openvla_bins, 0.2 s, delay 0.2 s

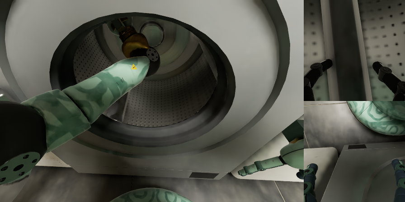R 207 124 235, 0 70 71, -100 -3 3, 83, tips 0 -50 96, 0 49 97. L -108 -230 279, -54 -83 -13, -82 49 29, 47, tips 0 27 96, 0 -31 96. Head 3 46. Camera 653, 0 -70 -72

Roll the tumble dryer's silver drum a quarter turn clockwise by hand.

128 128 128 128 128 128 255 128 128 128 128 128 128 130 129 131 123 129 132 255 128 140 128 128 111 127 128 128
